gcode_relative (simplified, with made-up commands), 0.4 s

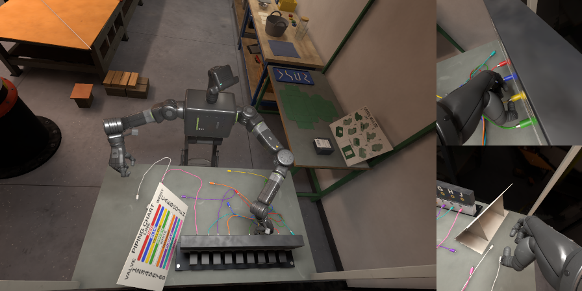R 372 -371 1163, 6 35 -93, 99 -17 0, 14, tips 18 26 106, 17 68 108, 6 44 74, -10 40 66, -22 40 59. L 621 307 914, 35 -22 -91, 1 -97 24, 15, tips 17 -26 106, 17 -68 108, 6 -44 70, -10 -40 63, -21 -39 57. Base. Camera 822 -114 2057, -56 15 -81, 4 99 15

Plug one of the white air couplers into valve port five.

T1 G91 G1 X0.0 Y0.0 Z0.0 A0.0 B0.0 C0.0 S14.7
T2 G91 G1 X-55.3 Y-1.9 Z35.8 A4.9 B0.0 C-11.7 S14.5
T2 M100 (middle) 0.0 -0.1 1.0
T2 M100 (ring) 0.1 0.0 1.1
T2 M100 (little) -0.4 0.0 1.2
